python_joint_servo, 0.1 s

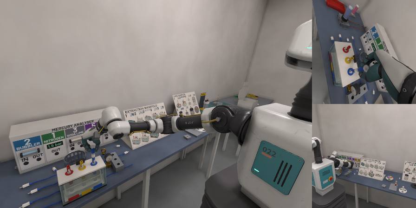R joints 7 61 104 30 -84 45, 438 -564 226, -7 -13 -99, 80 -60 2, 13, tips 15 32 124, 24 60 125, 6 62 125, -10 40 66, -21 39 59. Torso joints 441. Base. Camera 493 89 685, -49 -81 -33, -86 50 7
arm.servo_j([0.128, 1.063, 1.820, 0.517, -1.460, 0.784])
arm.gripper.move(0.013)
arm.move_thumb(0.015, 0.032, 0.124)
arm.move_index(0.024, 0.060, 0.125)
arm.move_middle(0.006, 0.062, 0.125)
arm.move_ring(-0.010, 0.040, 0.066)
arm.move_little(-0.021, 0.039, 0.059)
torso.move(0.441)
base.move(0.000, 0.000, 0.000)

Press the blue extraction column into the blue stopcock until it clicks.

arm.gripper.move(0.008)
arm.move_thumb(0.015, 0.035, 0.125)
arm.move_index(0.024, 0.057, 0.126)
arm.move_middle(0.006, 0.058, 0.125)
arm.move_little(-0.021, 0.039, 0.060)
